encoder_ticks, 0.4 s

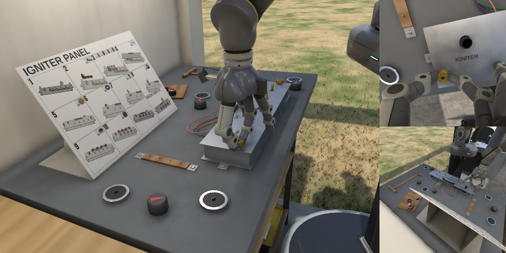R joints -66 44 -52 121 41 50 93, 480 173 72, 0 0 -100, -62 -79 0, 17, tips 0 -21 175, 30 101 174, 0 19 177, -30 95 176. Torso joints 827. Base. Camera 538 795 428, 8 -89 -46, -100 -5 -8
1302,2552,1461,3421,2519,2613,3103,17,0,-21,175,30,101,174,0,19,177,-30,95,176,827,0,0,2048

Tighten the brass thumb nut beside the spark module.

1254,2597,1398,3419,2559,2668,3311,2,0,4,163,30,99,175,0,-19,156,-30,95,176,827,0,0,2048
